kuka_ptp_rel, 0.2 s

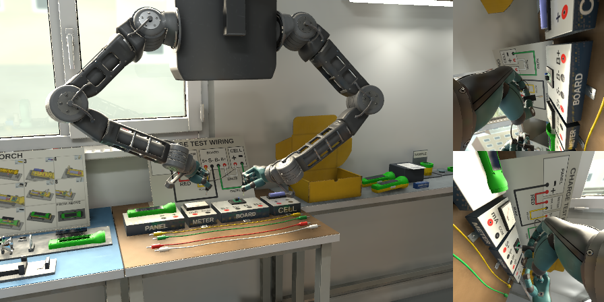R joints 25 52 -111 120 -100 32 26, -29 -48 143, -1 77 -63, -100 -2 -1, 1, tips 17 36 107, 19 57 107, 7 46 62, -10 43 56. L joints 21 46 -104 105 -76 56 -7, -53 72 124, -36 -81 -46, 93 -34 -12, 1, tips 17 -34 107, 20 -55 108, 6 -45 62, -10 -43 56. Torso joints 532. Base. Camera 1320 -423 543, -93 30 -19, 31 95 -2

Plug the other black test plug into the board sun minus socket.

R: PTP_REL {A1 -1.99, A2 -1.62, A3 0.06, A4 -2.05, A5 4.24, A6 -2.07, A7 -6.97}
R: GRIP(0.0)
R: SET_thumb({thumb_x -0.2, thumb_y -1.1, thumb_z 1.0})
R: SET_index({index_x -0.1, index_y 0.1, index_z 1.1})
L: PTP_REL {A1 -1.96, A2 -3.39, A3 0.57, A4 -5.53, A5 1.94, A6 0.69, A7 -5.07}
L: GRIP(0.0)
